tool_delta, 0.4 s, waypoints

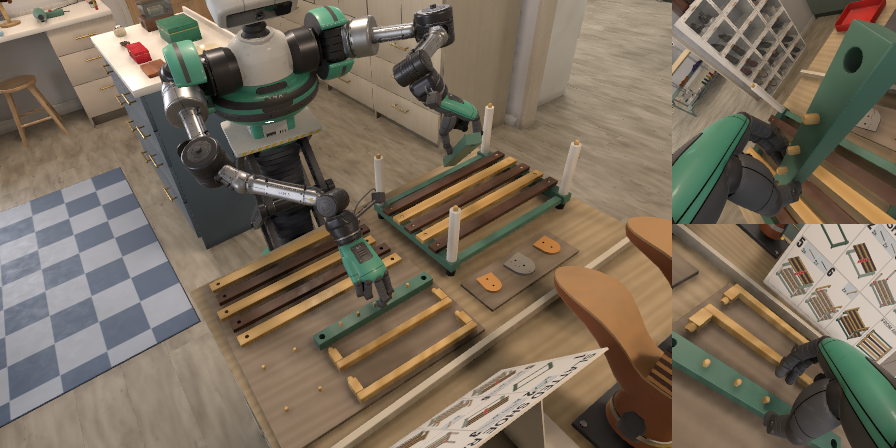R 1 761 656, 0 100 0, 53 0 -85, 41, tips 15 19 124, 24 75 126, 6 74 125, -10 40 66, -22 39 60. L 221 567 899, 0 100 0, -100 0 -9, 25, tips 16 -27 124, 23 -66 125, 7 -67 126, -10 -43 56, -22 -42 50. Base. Camera 839, -7 65 76, 99 11 0

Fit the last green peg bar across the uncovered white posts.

R501502504499500500499t500500500i500500500m500500500r500500500l500501500 L497497504500500498485t502479493i500509497m499513495r500500500l500500500
